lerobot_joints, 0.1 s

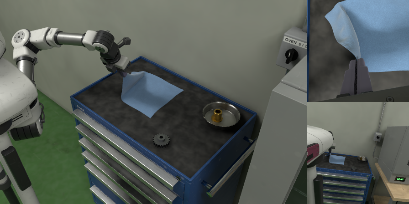R joints -58 110 65 123 85 94 101, 677 -44 132, 43 8 -90, 17 -98 0, 1. Torso joints 602. Camera -46 -884 903, 56 52 -65, 67 -74 -1
{"j1.pos": -58.0, "j2.pos": 110.2, "j3.pos": 64.6, "j4.pos": 123.1, "j5.pos": 85.0, "j6.pos": 94.3, "j7.pos": 100.9, "grip.pos": 1, "t1.pos": 601.8}

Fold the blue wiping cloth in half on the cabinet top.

{"j1.pos": -54.4, "j2.pos": 109.1, "j3.pos": 64.5, "j4.pos": 121.1, "j5.pos": 82.5, "j6.pos": 93.5, "j7.pos": 107.8, "grip.pos": 0, "t1.pos": 601.7}
